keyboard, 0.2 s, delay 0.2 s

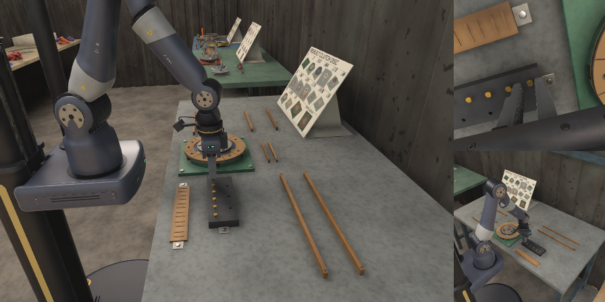R -54 447 747, 0 100 0, -8 0 100, 18. Base. Camera 498, -1 46 89, 100 3 0

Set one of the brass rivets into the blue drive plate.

> f6
